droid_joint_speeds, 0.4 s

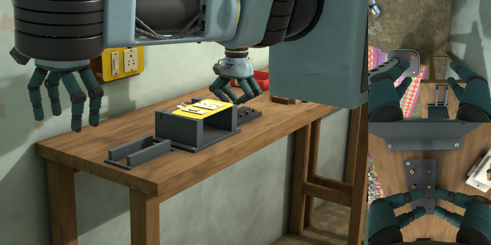R joints 93 64 -115 106 -94 68 -136, 441 -279 31, 0 0 -100, 100 -1 0, 14, tips 19 -15 109, 19 15 110, -19 15 109, -19 -15 109. L joints 104 80 -99 125 -86 93 44, 380 329 164, 0 0 -100, 100 0 0, 75, tips 19 46 131, 19 -45 131, -19 -45 131, -19 45 131. Torso joints 673. Base. Camera -311 898 434, 59 -75 -31, -79 -62 0

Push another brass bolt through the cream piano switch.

[-0.06, -0.02, -0.02, -0.02, -0.06, -0.08, 0.00, 0.87, 0.000, 0.000, 0.000, 0.000, 0.000, 0.000, 0.000, 0.000, 0.000, 0.000, 0.000, 0.000, 0.00, 0.00, 0.00, 0.00, 0.00, 0.00, 0.00, 0.33, 0.000, 0.000, 0.000, 0.000, 0.000, 0.000, 0.000, 0.000, 0.000, 0.000, 0.000, 0.000, 0.000, 0.000, 0.000, 0.000]
